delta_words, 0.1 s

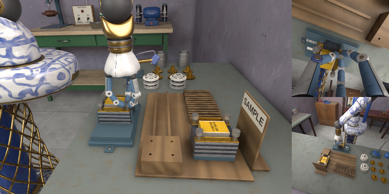R -65 264 472, 1 100 2, -26 2 -97, 9, tips 0 -12 145, 13 4 146, -8 8 145. Base. Camera 355, -2 47 88, 100 3 0

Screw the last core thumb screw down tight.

R right 1 near 1 cw 8 open 9t500524485i467488476m522481480 B500500500
